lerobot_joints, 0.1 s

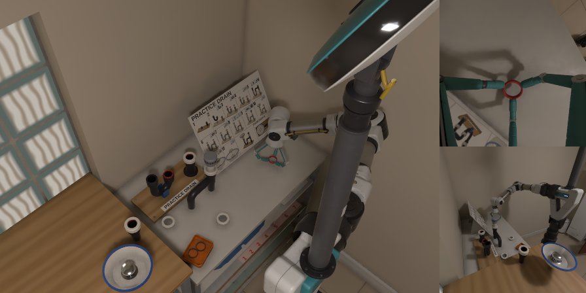R joints 93 77 -115 103 83 -66 -82, 489 -509 0, 0 0 -100, -34 94 0, 35, tips 0 -24 166, 21 12 167, -20 12 167. Torso joints 313. Base. Camera -142 495 1522, 44 -46 -77, -72 -69 0
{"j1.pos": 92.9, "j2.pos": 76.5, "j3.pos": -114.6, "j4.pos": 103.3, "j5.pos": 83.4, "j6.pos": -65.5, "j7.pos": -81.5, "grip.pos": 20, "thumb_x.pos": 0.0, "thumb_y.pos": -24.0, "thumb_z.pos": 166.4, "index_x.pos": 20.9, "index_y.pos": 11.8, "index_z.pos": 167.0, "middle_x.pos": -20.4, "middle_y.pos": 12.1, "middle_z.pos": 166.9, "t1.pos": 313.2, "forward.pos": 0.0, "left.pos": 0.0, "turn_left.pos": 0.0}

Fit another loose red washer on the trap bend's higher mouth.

{"j1.pos": 93.5, "j2.pos": 76.9, "j3.pos": -114.2, "j4.pos": 103.7, "j5.pos": 83.6, "j6.pos": -66.4, "j7.pos": -81.6, "grip.pos": 11, "thumb_x.pos": 0.0, "thumb_y.pos": -20.1, "thumb_z.pos": 165.4, "index_x.pos": 16.5, "index_y.pos": 9.0, "index_z.pos": 165.1, "middle_x.pos": -16.1, "middle_y.pos": 9.2, "middle_z.pos": 165.1, "t1.pos": 313.2, "forward.pos": 0.0, "left.pos": 0.0, "turn_left.pos": 0.0}
